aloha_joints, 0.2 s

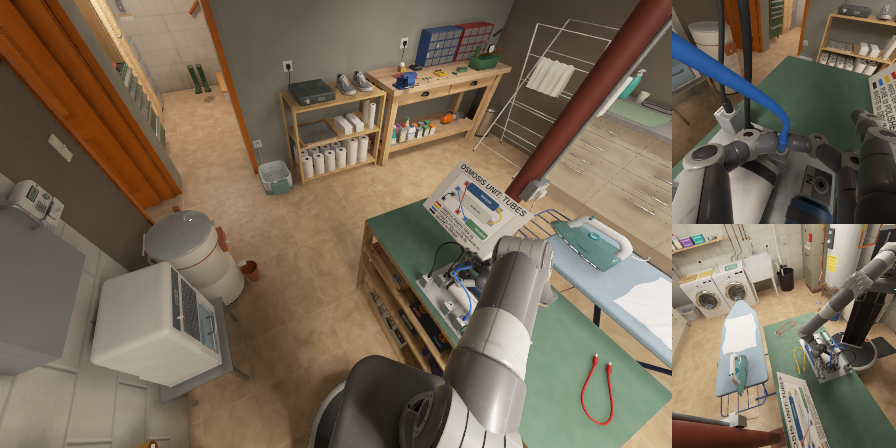R joints 15 85 -29 72 -50 -107 150, 669 -121 90, 38 79 -48, 91 -42 3, 7, tips 0 -17 157, 30 96 176, 0 13 159, -30 101 174. Torso joints 932. Base. Camera 13 182 998, 61 21 -76, 33 -95 0
[0.263, 1.476, -0.513, 1.262, -0.869, -1.859, 2.611, 0.04, 0.000, -0.017, 0.157, 0.030, 0.096, 0.176, 0.000, 0.013, 0.159, -0.030, 0.101, 0.174, 0.932, 0.000, 0.000, 0.000]

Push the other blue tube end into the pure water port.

[0.265, 1.484, -0.512, 1.252, -0.870, -1.855, 2.612, 0.00, 0.000, -0.003, 0.149, 0.030, 0.096, 0.176, 0.000, -0.010, 0.145, -0.030, 0.107, 0.171, 0.932, 0.000, 0.000, 0.000]
